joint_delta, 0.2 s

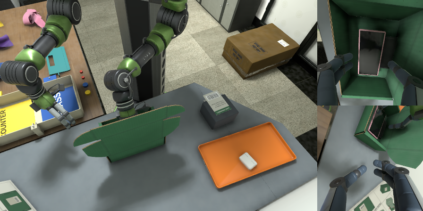R joints -10 12 86 2 -97 -62, 564 -49 150, 20 63 -75, 23 71 67, 15, tips 0 -16 146, 12 16 147, -12 15 146. L joints -16 -3 94 -34 -68 -119, 483 165 79, 0 0 -100, 79 61 0, 81, tips 0 51 146, 12 -48 146, -12 -48 146. Torso joints 823. Base. Camera 806 386 821, -52 -17 -84, -30 95 0

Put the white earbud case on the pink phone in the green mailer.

R500499501500500500501t500500501i500500500m500501501 L530449623498413509486t500490500i500506500m500505500 B500500500
